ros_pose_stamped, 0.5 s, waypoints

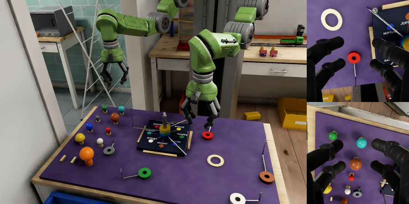R 439 -238 953, 0 0 -100, -58 82 0, 39, tips 19 -28 147, 18 27 147, -18 28 147, -18 -28 147. L 503 198 935, 0 -1 -100, 15 -99 1, 39, tips 19 27 147, 18 -28 147, -18 -27 147, -18 28 147. Base. Camera 1110 465 1408, -68 -51 -52, -57 82 -6
right_pose: {position: {x: 0.4386, y: -0.2377, z: 0.9528}, orientation: {x: -0.304, y: 0.953, z: 0.000, w: 0.001}}
right_gripper: {position: 0.0389}
right_thumb: {thumb_x: 0.0186, thumb_y: -0.0278, thumb_z: 0.1467}
right_index: {index_x: 0.0184, index_y: 0.0271, index_z: 0.1468}
right_middle: {middle_x: -0.0184, middle_y: 0.0277, middle_z: 0.1468}
right_ring: {ring_x: -0.0184, ring_y: -0.0276, ring_z: 0.1469}
left_pose: {position: {x: 0.5029, y: 0.1981, z: 0.9348}, orientation: {x: 0.997, y: 0.076, z: 0.000, w: 0.004}}
left_gripper: {position: 0.0388}
left_thumb: {thumb_x: 0.0187, thumb_y: 0.0272, thumb_z: 0.1467}
left_index: {index_x: 0.0184, index_y: -0.0276, index_z: 0.1470}
left_middle: {middle_x: -0.0184, middle_y: -0.0271, middle_z: 0.1465}
left_ring: {ring_x: -0.0184, ring_y: 0.0276, ring_z: 0.1465}
base: {forward: 0.0000, left: 0.0000, turn_left: 0.000}

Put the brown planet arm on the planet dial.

right_pose: {position: {x: 0.4386, y: -0.2379, z: 0.9527}, orientation: {x: -0.304, y: 0.953, z: 0.000, w: 0.001}}
right_gripper: {position: 0.0388}
right_thumb: {thumb_x: 0.0186, thumb_y: -0.0279, thumb_z: 0.1467}
right_index: {index_x: 0.0184, index_y: 0.0270, index_z: 0.1468}
right_middle: {middle_x: -0.0184, middle_y: 0.0279, middle_z: 0.1468}
right_ring: {ring_x: -0.0184, ring_y: -0.0275, ring_z: 0.1470}
left_pose: {position: {x: 0.5044, y: 0.3794, z: 0.8719}, orientation: {x: 0.968, y: 0.252, z: -0.001, w: -0.002}}
left_gripper: {position: 0.0387}
left_thumb: {thumb_x: 0.0187, thumb_y: 0.0265, thumb_z: 0.1465}
left_index: {index_x: 0.0184, index_y: -0.0275, index_z: 0.1470}
left_middle: {middle_x: -0.0184, middle_y: -0.0269, middle_z: 0.1468}
left_ring: {ring_x: -0.0184, ring_y: 0.0268, ring_z: 0.1468}
